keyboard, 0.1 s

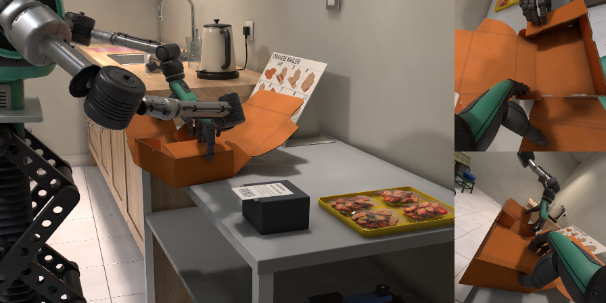R -58 386 1467, -13 91 40, -27 -42 87, 61, tips 15 9 125, 21 84 125, 4 85 125, -13 79 122, -27 81 109. L -156 384 1721, -30 94 16, -83 -34 43, 96, tips 15 12 123, 21 -106 124, 4 -106 126, -12 -106 121, -28 -105 102. Base. Camera 1249, 0 26 96, 100 0 0

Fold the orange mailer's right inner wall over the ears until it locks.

R> x1
